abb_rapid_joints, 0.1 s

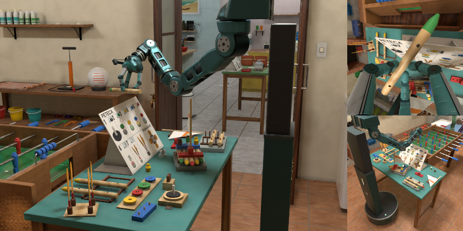R joints 28 49 85 74 -112 134, 570 -88 342, 12 39 -91, -41 -82 -40, 20, tips 0 -25 153, 14 8 150, -12 7 151. Torso joints 749. Base. Camera -168 1637 668, 28 -93 -23, -96 -29 -1
MoveAbsJ [28.5,49.2,85.1,73.9,-111.5,134.0], vmax, fine, tool0;
g_MoveTo 19.7;
Set_thumb [0.0,-24.9,152.6];
Set_index [13.5,7.8,149.7];
Set_middle [-12.1,7.0,150.7];
Set_torso [749.1];
Set_base [0.0,0.0,0.0];

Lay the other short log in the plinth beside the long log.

MoveAbsJ [35.6,46.3,88.9,75.3,-111.8,133.0], vmax, fine, tool0;
g_MoveTo 4.6;
Set_thumb [0.0,-10.0,146.0];
Set_index [13.4,0.7,148.2];
Set_middle [-9.1,-2.0,147.7];
